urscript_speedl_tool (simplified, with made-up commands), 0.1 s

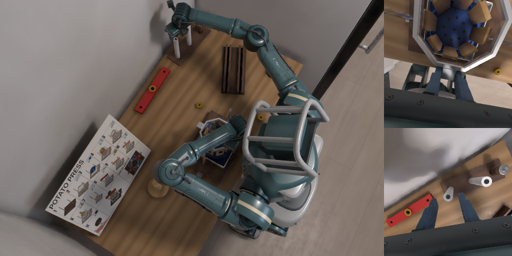R -110 1411 944, -19 97 18, 75 2 66, 42. L 130 1438 449, 1 100 0, 51 0 86, 25. Base. Camera 1607, -3 94 34, 100 3 0

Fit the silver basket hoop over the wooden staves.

right: speedl(in_tool([0.000, 0.000, 0.000, 0.00, 0.00, 0.00]), a=5)
right: rq_move(158)
left: speedl(in_tool([-0.006, 0.006, 0.026, 0.20, 0.07, 0.00]), a=5)
left: rq_move(253)
set_base([0.000, 0.000, 0.00])
